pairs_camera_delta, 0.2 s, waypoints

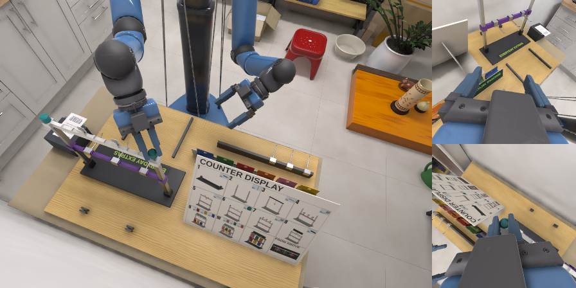R -158 20 591, 20 85 48, -90 35 -25, 20. L 30 -102 800, -79 54 29, -40 -81 42, 94. Base. Camera 1763, 5 -48 -88

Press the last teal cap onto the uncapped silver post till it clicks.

R: position x=+0 y=+3 z=+4 rotation rx=-0.6 ry=-0.4 rz=+0.0 grip=-20 | L: position x=+0 y=+0 z=+0 rotation rx=+0.3 ry=+0.0 rz=-0.2 grip=-1 | base forward=+0 left=+1 turn_left=+0.0
